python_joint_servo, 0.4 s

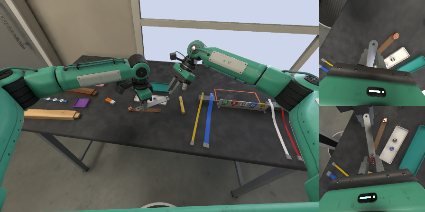R joints 82 31 -81 79 -66 81 -69, 642 -76 129, -24 50 -83, 91 42 -1, 21. L joints 87 26 -90 97 87 -88 7, 578 59 92, 0 0 -100, 91 42 0, 24. Torso joints 625. Camera 137 -3 565, 68 -2 -73, -3 -100 0
right.servo_j([1.432, 0.537, -1.420, 1.373, -1.159, 1.410, -1.212])
right.gripper.move(0.021)
left.servo_j([1.514, 0.447, -1.579, 1.700, 1.512, -1.543, 0.118])
left.gripper.move(0.024)
torso.move(0.625)

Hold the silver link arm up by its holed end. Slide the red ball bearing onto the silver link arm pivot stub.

right.servo_j([1.440, 0.521, -1.446, 1.392, -1.152, 1.378, -1.187])
right.gripper.move(0.000)
left.servo_j([1.515, 0.447, -1.577, 1.701, 1.513, -1.543, 0.118])
left.gripper.move(0.000)
torso.move(0.624)
